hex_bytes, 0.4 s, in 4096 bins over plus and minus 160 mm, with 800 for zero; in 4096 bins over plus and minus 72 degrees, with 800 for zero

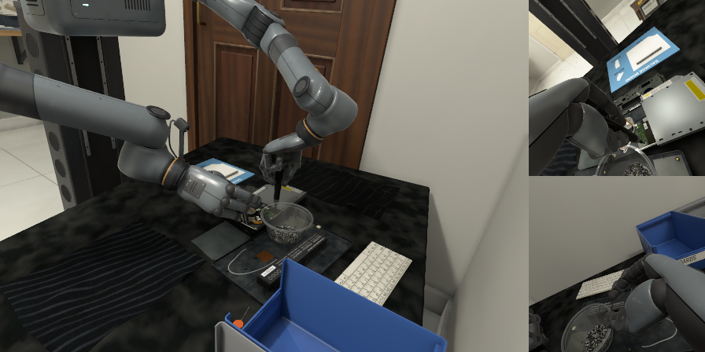R -8 326 562, 72 50 48, 55 -1 -83, 8, tips 17 29 123, 25 64 125, 6 44 75, -13 40 67. L 61 343 694, -3 100 -3, 90 1 -43, 8, tips 16 -34 123, 25 -58 124, 6 -58 124, -14 -43 56. Base. Camera 960, 3 44 90, 100 -7 0

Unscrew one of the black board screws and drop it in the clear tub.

800800800800800800E9B8008008008008008008008008008008008007F57E78037C68032F7FFF800800800800800800800800800800800800800800800
